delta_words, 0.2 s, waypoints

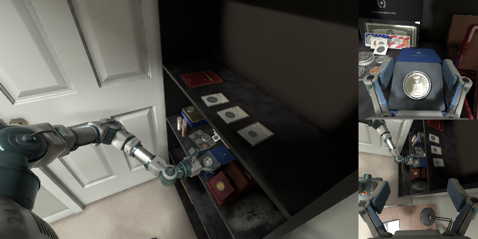R 36 54 11, 0 63 78, 84 -42 34, 96. L 152 623 433, 88 12 47, 47 0 -88, 83. Base. Camera 1437, 0 67 74, 100 0 0

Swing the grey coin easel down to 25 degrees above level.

R right 0 tipaway 0 L right 0 open 13 B500500500
